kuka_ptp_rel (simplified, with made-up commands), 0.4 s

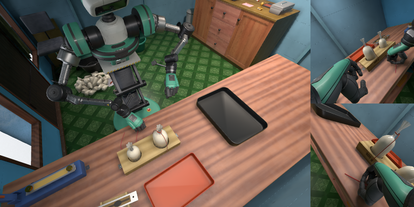R joints 47 46 -65 107 34 -50 40, 497 -80 3, 1 10 -100, 91 42 5, 0, tips 18 39 107, 19 50 108, 7 44 71, -10 40 63, -21 39 57. L joints 42 68 -50 131 41 -45 49, 467 125 142, 16 -28 -95, -91 33 -25, 4, tips 18 -33 107, 18 -61 108, 6 -43 74, -10 -40 66, -21 -39 59. Torso joints 236. Base. Camera 931 -163 796, -55 25 -80, 48 88 -5

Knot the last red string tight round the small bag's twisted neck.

R: PTP_REL {A1 3.60, A2 5.57, A3 3.27, A4 1.94, A5 9.82, A6 3.04, A7 -7.23}
R: SET_index({index_x -0.1, index_y 0.1, index_z -1.0})
R: SET_middle({middle_x 0.2, middle_y 0.2, middle_z -4.6})
R: SET_ring({ring_x 0.1, ring_y -0.1, ring_z -4.3})
R: SET_little({little_x 0.0, little_y 0.5, little_z -2.8})
L: GRIP(4.1)
